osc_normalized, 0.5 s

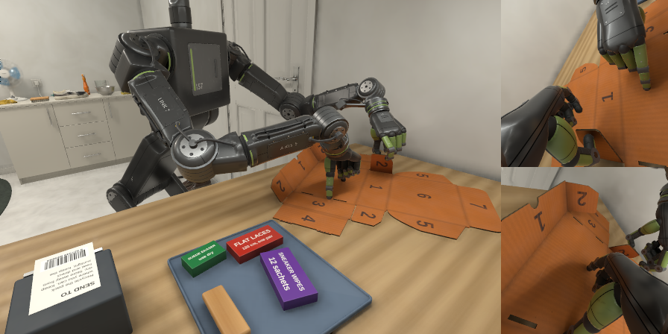R 521 -28 12, 9 1 -100, 14 99 2, 76, tips 15 -17 121, 15 104 124, 6 44 74, -10 40 66, -21 39 60. L 626 100 60, 17 -5 -98, -42 90 -12, 25, tips 18 -20 105, 17 -75 108, 6 -44 74, -10 -40 66, -22 -39 60. Base. Camera 610 -737 349, -42 83 -38, 90 44 -3

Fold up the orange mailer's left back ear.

[0.000, 0.000, 0.000, 0.000, 0.000, 0.000, -0.26, 0.000, 0.000, 0.000, 0.000, 0.000, 0.000, 0.000, 0.000, 0.000, 0.000, 0.000, 0.000, 0.000, 0.000, 0.000, 0.005, -0.146, -0.278, 0.003, 0.003, 0.163, 0.46, -0.012, 0.011, 0.010, 0.000, 0.000, 0.000, 0.000, 0.000, 0.000, 0.000, 0.000, 0.000, 0.000, 0.000, 0.000, 0.000, 0.000, 0.000]
